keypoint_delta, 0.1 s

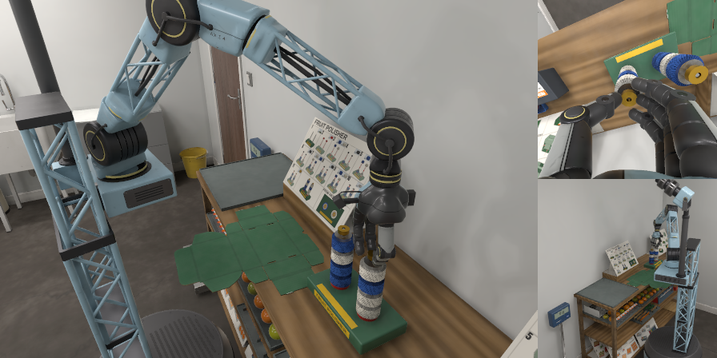R 215 499 601, 0 100 0, -1 0 100, 22, tips 0 -21 175, 30 15 176, 0 24 178, -30 14 176. Base. Camera 740, -2 45 89, 100 5 0

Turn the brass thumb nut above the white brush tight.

R499499502489500515511501480t500523489i500493498m500481495r500492498 B500500500
